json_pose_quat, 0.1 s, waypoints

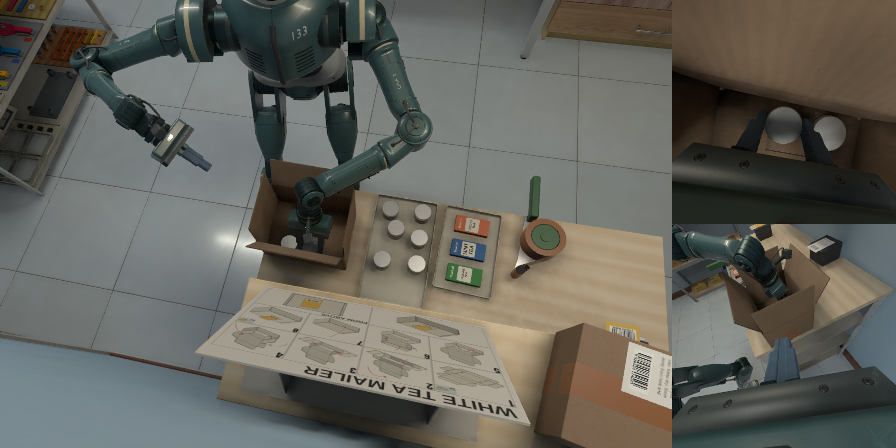R 407 -186 248, 37 72 -59, 89 -45 0, 0. L 560 66 50, 37 -8 -93, -20 -98 0, 47. Base. Camera 947 227 1228, -36 -7 -93, -2 100 -7
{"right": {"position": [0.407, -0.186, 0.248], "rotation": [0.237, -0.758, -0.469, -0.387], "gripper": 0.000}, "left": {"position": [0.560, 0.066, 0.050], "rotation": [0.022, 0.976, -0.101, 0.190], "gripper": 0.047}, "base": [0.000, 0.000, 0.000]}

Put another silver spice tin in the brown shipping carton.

{"right": {"position": [0.408, -0.186, 0.248], "rotation": [0.236, -0.758, -0.469, -0.388], "gripper": 0.003}, "left": {"position": [0.556, 0.060, 0.049], "rotation": [0.023, 0.976, -0.106, 0.190], "gripper": 0.039}}
